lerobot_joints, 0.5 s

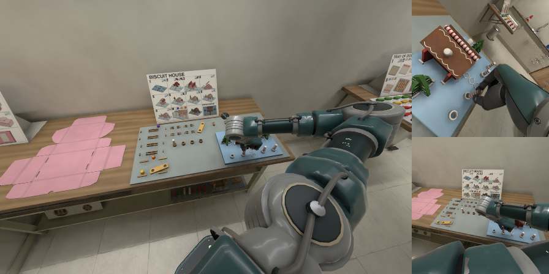R joints 94 100 -119 129 49 -101 142, 266 -473 97, -1 -2 -100, -31 -95 2, 2, tips 16 32 125, 16 54 126, 6 44 65, -10 42 58, -22 41 53. Torso joints 712. Base. Head -43 49. Camera 108 -59 631, 48 -45 -75, -68 -73 0
{"j1.pos": 93.5, "j2.pos": 99.7, "j3.pos": -118.7, "j4.pos": 128.7, "j5.pos": 48.9, "j6.pos": -101.3, "j7.pos": 141.5, "grip.pos": 2, "thumb_x.pos": 15.8, "thumb_y.pos": 32.0, "thumb_z.pos": 124.6, "index_x.pos": 16.1, "index_y.pos": 54.2, "index_z.pos": 126.3, "middle_x.pos": 6.1, "middle_y.pos": 43.8, "middle_z.pos": 65.5, "ring_x.pos": -10.4, "ring_y.pos": 41.9, "ring_z.pos": 57.8, "little_x.pos": -21.6, "little_y.pos": 40.7, "little_z.pos": 52.9, "t1.pos": 712.3, "forward.pos": 0.0, "left.pos": 0.0, "turn_left.pos": 0.0, "pan.pos": -43.0, "tilt.pos": 48.7}

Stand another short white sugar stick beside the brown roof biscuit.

{"j1.pos": 92.5, "j2.pos": 98.4, "j3.pos": -119.7, "j4.pos": 128.2, "j5.pos": 47.6, "j6.pos": -101.2, "j7.pos": 143.3, "grip.pos": 0, "thumb_x.pos": 16.9, "thumb_y.pos": 40.0, "thumb_z.pos": 122.5, "index_x.pos": 17.0, "index_y.pos": 46.3, "index_z.pos": 124.1, "middle_x.pos": 6.1, "middle_y.pos": 43.8, "middle_z.pos": 65.4, "ring_x.pos": -10.6, "ring_y.pos": 42.2, "ring_z.pos": 57.5, "little_x.pos": -21.1, "little_y.pos": 40.6, "little_z.pos": 52.9, "t1.pos": 712.4, "forward.pos": 0.0, "left.pos": 0.0, "turn_left.pos": 0.0, "pan.pos": -42.9, "tilt.pos": 48.7}
